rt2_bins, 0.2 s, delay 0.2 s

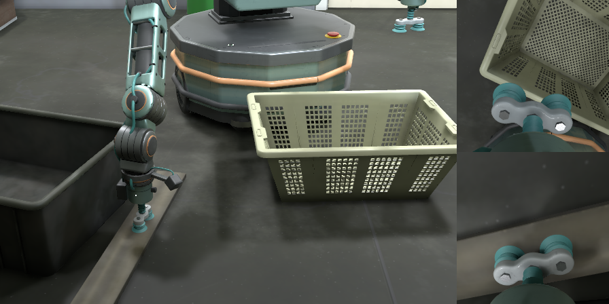R 603 -481 13, 0 1 -100, 88 -47 0, 0. L 498 183 355, 0 0 -100, 0 -100 0, 40. Camera 1682 -605 722, -86 25 -45, 28 96 0

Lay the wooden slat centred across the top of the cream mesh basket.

0 128 129 143 128 128 128 255 128 128 128 128 128 128 0
